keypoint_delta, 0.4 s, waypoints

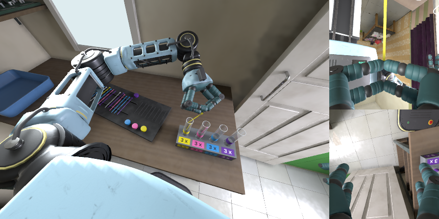R 466 312 4, 0 100 0, -90 0 44, 112, tips 19 -66 131, 19 66 131, -19 66 131, -19 -66 131. L 118 269 179, 22 48 -85, 96 1 26, 0, tips 19 6 109, 19 -7 110, -19 -6 108, -19 5 108. Base. Head 26 53. Camera 563, 0 80 59, 100 0 0

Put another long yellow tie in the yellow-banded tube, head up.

R500500500500500500500500500 L486561532504502502504503502t500494496i500509493m500507495r500493495 B500500500
